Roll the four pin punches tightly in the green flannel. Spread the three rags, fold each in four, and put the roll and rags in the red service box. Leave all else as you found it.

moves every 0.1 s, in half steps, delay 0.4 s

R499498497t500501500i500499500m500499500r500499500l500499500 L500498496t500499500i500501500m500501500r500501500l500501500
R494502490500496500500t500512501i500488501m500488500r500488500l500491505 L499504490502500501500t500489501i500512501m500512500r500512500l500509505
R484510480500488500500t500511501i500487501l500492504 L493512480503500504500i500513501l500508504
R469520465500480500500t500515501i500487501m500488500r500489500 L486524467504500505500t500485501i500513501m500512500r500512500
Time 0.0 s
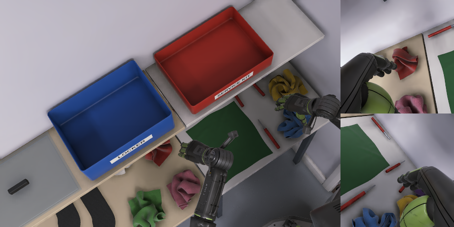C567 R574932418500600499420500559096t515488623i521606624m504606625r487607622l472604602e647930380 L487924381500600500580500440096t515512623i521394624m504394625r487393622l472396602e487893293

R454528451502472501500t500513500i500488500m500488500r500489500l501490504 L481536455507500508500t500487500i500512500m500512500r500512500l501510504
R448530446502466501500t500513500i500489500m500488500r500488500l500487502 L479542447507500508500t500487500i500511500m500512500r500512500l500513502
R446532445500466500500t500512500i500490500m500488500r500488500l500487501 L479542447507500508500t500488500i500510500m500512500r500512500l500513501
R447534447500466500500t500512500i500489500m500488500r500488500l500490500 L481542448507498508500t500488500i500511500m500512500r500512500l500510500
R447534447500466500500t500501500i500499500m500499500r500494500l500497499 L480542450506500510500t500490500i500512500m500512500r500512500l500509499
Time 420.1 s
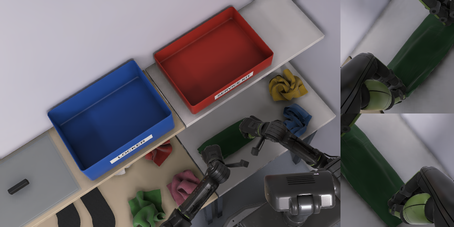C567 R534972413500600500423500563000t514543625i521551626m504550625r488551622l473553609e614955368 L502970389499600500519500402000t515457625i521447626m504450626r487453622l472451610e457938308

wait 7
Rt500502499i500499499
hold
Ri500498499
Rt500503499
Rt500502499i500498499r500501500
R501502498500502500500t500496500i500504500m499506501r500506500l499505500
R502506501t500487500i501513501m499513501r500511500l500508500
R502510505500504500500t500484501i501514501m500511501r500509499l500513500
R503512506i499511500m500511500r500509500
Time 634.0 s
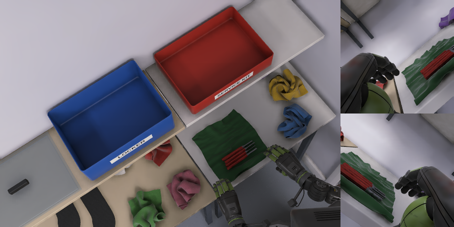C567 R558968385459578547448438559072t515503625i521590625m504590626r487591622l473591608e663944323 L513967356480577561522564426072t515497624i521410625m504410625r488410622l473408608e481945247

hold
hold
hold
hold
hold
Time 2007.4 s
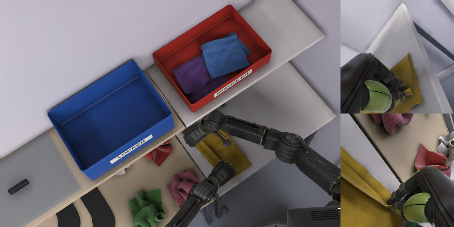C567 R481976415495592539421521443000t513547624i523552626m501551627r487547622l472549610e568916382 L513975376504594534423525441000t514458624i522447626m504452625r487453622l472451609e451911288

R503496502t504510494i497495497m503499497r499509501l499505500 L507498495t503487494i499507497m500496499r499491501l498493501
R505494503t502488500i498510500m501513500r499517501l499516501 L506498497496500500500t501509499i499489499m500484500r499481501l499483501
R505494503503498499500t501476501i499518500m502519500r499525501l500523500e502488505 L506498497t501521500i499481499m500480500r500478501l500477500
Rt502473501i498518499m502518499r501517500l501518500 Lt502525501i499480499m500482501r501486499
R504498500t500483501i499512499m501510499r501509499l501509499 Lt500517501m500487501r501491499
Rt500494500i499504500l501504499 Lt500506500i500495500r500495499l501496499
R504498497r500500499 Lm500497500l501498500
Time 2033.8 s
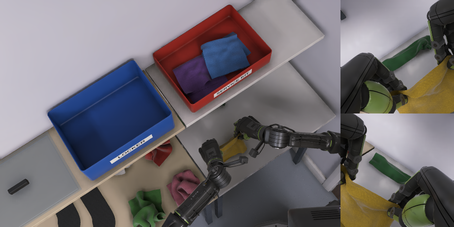C567 R524951407471596502436480574000t515537625i522551626m503553625r487547622l473549609e627933386 L503951394511596527538521410000t516464625i522449626m503450626r487453622l473451609e457910300

R501472498t503525490i499483493m501495498e502464497 L499472497e503466499
Rt504529488i498482492m501494497
Rt502526489i496485493
Rt502527488i495485493
Rt502525489i496485493
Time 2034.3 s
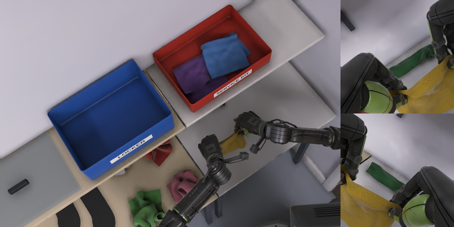C567 R524938407471596502436479574000t514537625i521551626m504553625r487547622l473549609e627921387 L503937394511596527538521410000t516464625i522449626m503450626r487453622l473451609e456898300

Rt503528488i497482492
Rt504530486i498481491m500493496
R503498499t505532484i498479490m500492496
hold
hold
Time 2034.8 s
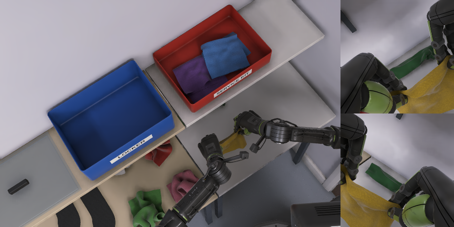C567 R524937407471596502436479574000t514538625i521551626m504553625r487547622l473549609e627919386 L503936394511596527538521410000t516464625i522449626m503450626r487453622l473451609e457897300

hold
hold
hold
hold
hold
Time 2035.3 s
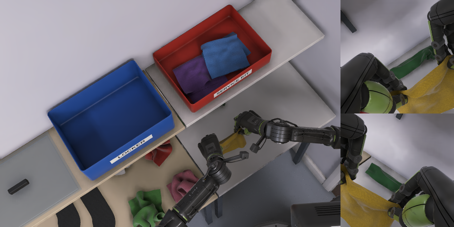C567 R524937407471596502436479574000t515538625i522551626m504554625r487547622l473549609e627919386 L503936394511596527538521410000t516464625i522449626m503450626r487453622l473451609e457897300

hold
hold
hold
hold
hold
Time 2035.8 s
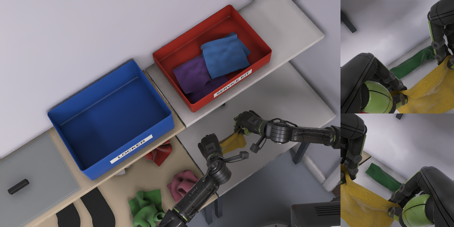C567 R524937407471596502436479574000t515538625i522551626m504554625r487547622l473549609e627919386 L503936394511596527538521410000t516464625i522449626m503450626r487453622l473451609e457897300

Re491516488
Re482534474
Re477542467
Rt503526489i497483492m501494497e476540466
R501498498500500500500t502518494i498487495m501496499e481528473
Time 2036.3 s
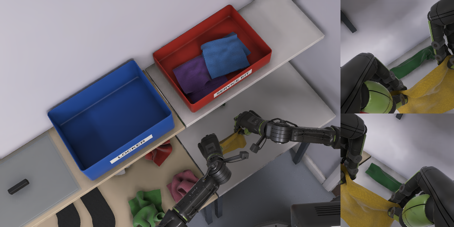C567 R524937407471596502436479574000t515538625i522551626m504554625r487547622l473549609e627919386 L503936394511596527538521410000t516464625i522449626m503450626r487453622l473451609e457897300

Rt502516494i498488495e489512487
Rt502519493i497486494m500495498
Rt502518493i497488495m500496498
Rt503522492i498487495m500495498
Rt504525490i499485494m501495498 L499498497
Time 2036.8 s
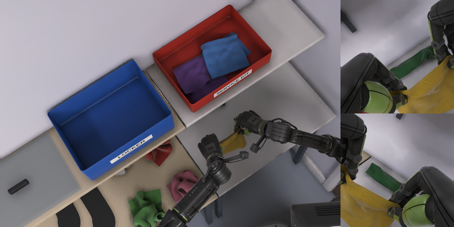C567 R524937407471596502436479574000t515538625i522551626m504554625r487547622l473549609e622928378 L503936394511596527538521410000t516464625i522449626m503450626r487453622l473451609e457896300

Rt503527489m501494497
Rt504530487i497483492
Rt504532485i496482491m500493496
R502492497t504534484i497481491m500492496 L501492498
R504478497502500501500 L502480497503500502500
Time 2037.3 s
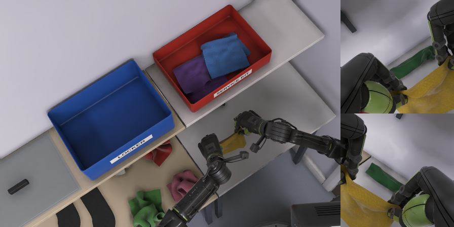C567 R524937407471596502436480574000t515536625i522549625m504553625r487547622l473549609e622929378 L503936394511596527538521410000t516464625i522449626m503450626r487453622l473451609e457896300

R506462497505498503500 L505462496505500503500
R507446495509498505500 L505446496507500504500
R507436495510500506500 L507436495509500505500
R507434495509500505500 L507434495509500508500
R509434496509500505500 L507434495509500508500e493470508
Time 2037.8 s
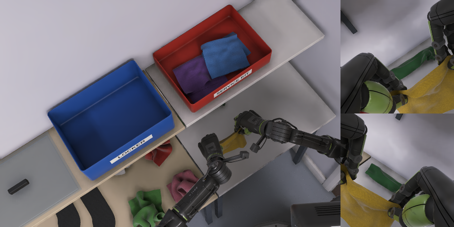C567 R524935407471596502436479574000t514538625i521551626m504553625r487547622l473549609e622928378 L503935394511596528538522410000t516464625i522449626m503450626r487453622l473451609e456896300

R509434496510500506500 L507436495509500505500e495468509
R507434495509500508500 L507436495509500505500
R507434495508498507500 L507434495509500505500
R507434495509498505500 L507434495510500506500
R507434495509500505500t504526489i498482492m500494497 L507436495510500506500
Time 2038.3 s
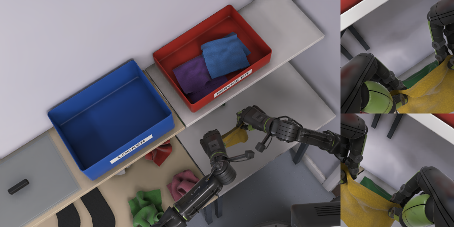C567 R525921407467594509436471572000t514538625i521551626m504553625r487547622l473549609e621925382 L504920394506594534537530412000t516464625i522449626m503450626r487453622l473451609e455890301

R506436497509500505500t503518493i499487494m500496498 L506436497509500505500e502464513
R508436498509500505500t502516494i499488495 L507436499508500507500
R507436499509500505500 L508436502508500507500
R505436503509500505500 L507436504507500504500
R504436505506498506500 L504436505507500504500
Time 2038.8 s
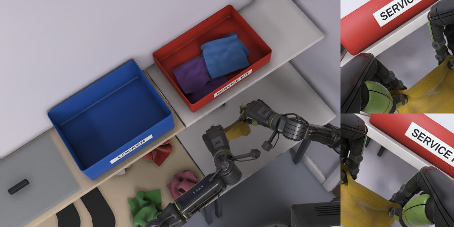C567 R527902406461590517438460568000t514538625i521551626m504553625r487547622l473549609e618919387 L506901393501590543535540415000t516464625i522449626m503450626r487453622l473451609e455883304

R504436505506498506500 L504436505507500504500
R506436506507500504500 L504436505507500504500
R507436504507500504500e489480512 L507436504507500504500e507464508
R505436503507500504500e488460518 L506434506509500505500e507462508
R504436505507502504500 L504436505509500505500e510468510
